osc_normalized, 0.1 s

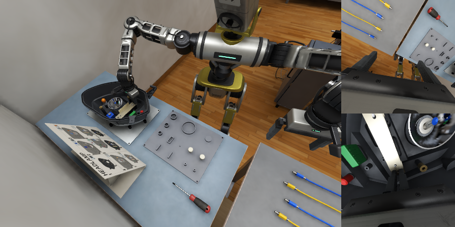R 269 -471 91, -1 0 -100, -45 -89 0, 8. L 459 240 366, 0 0 -100, 0 -100 0, 110. Base. Camera 763 -15 836, -52 -23 -82, -32 94 -7

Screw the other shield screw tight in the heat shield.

[0.007, 0.007, 0.000, -0.005, 0.004, -0.360, 1.00, 0.000, 0.000, 0.000, 0.000, 0.000, 0.000, -1.00, 0.000, 0.000, 0.000]
